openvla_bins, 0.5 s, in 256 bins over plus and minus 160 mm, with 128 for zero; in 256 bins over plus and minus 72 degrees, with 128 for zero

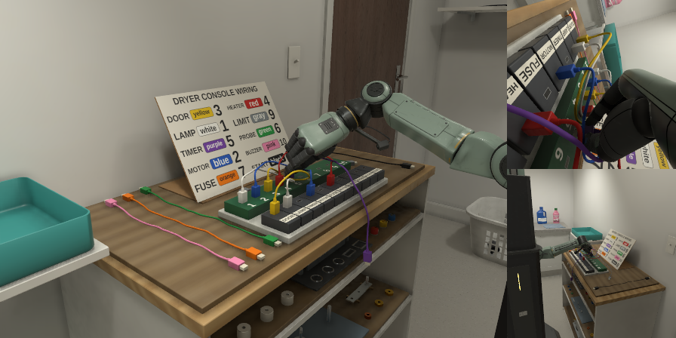R 101 2 1031, -52 63 58, -70 8 -71, 1, tips 16 44 148, 21 74 150, 8 54 76, -13 52 67. Base. Camera 1267, 0 -95 -32

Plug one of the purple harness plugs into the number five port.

128 132 130 126 129 131 0 128 128 128 128 128 128 128 128 128 128 128 128 128 128 128
